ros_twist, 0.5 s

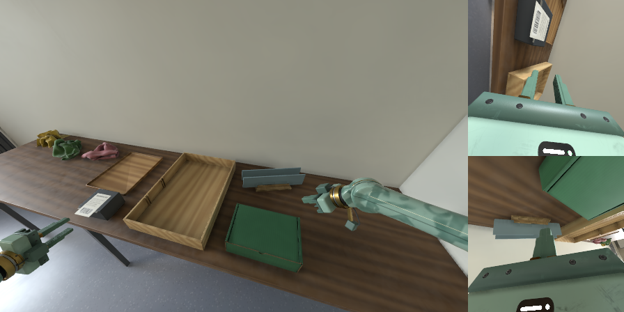R 553 -205 182, 45 46 -77, -71 71 0, 0. L 331 616 168, 94 3 -34, 34 4 94, 31. Base. Head 8 37. Camera 138 13 671, 79 12 -60, 15 -99 0

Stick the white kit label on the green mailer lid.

right_twist: {linear: {x: 0.000, y: 0.000, z: 0.000}, angular: {x: 0.00, y: 0.00, z: 0.00}}
right_gripper: {position: 0.000}
left_twist: {linear: {x: -0.005, y: 0.030, z: 0.002}, angular: {x: 0.05, y: -0.03, z: 0.00}}
left_gripper: {position: 0.031}
cmd_vel: {linear: {x: 0.000, y: 0.000}, angular: {z: 0.000}}
head: {pan: 0.00, tilt: 0.00}
